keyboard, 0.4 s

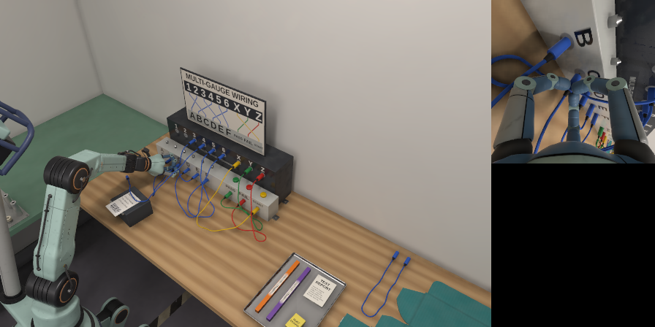R -337 1139 1326, 62 57 54, 77 -58 -28, 6, tips 0 -13 133, 5 3 129, -12 8 133. Base. Camera 1186, -2 65 76, 100 3 0

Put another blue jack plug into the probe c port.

> a1 s1 z8 thumb 0 -12 5 index 13 7 6 middle -13 7 7
